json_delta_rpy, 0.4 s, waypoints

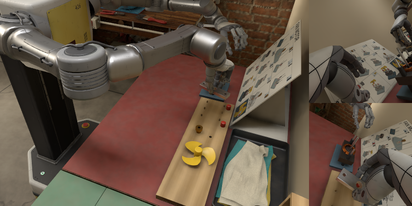R 680 7 128, 0 0 -100, 32 95 0, 25, tips 15 30 134, 26 71 135, 7 71 135, -11 46 60. L 690 325 119, 45 -58 -69, -54 43 -72, 39, tips 14 -23 134, 25 -79 136, 7 -79 135, -11 -80 132. Base. Camera 785 -778 677, -30 72 -63, 92 39 1

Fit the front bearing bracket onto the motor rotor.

{"right": {"position": {"x": -6.8, "y": 33.6, "z": 31.4}, "rotation": {"roll": -0.2, "pitch": -0.1, "yaw": -28.3}, "grip": 0.10, "thumb": {"thumb_x": 1.9, "thumb_y": 19.3, "thumb_z": -5.6}, "index": {"index_x": -1.4, "index_y": -10.5, "index_z": -2.9}, "middle": {"middle_x": 0.1, "middle_y": -9.6, "middle_z": -4.1}, "ring": {"ring_x": 0.0, "ring_y": -0.2, "ring_z": 0.2}}, "left": {"position": {"x": 0.1, "y": 0.0, "z": -0.2}, "thumb": {"thumb_x": 0.4, "thumb_y": -0.2, "thumb_z": 0.0}, "middle": {"middle_x": 0.0, "middle_y": -0.3, "middle_z": 0.0}}, "base": {"forward": 0.0, "left": 0.1, "turn_left": 0.0}}
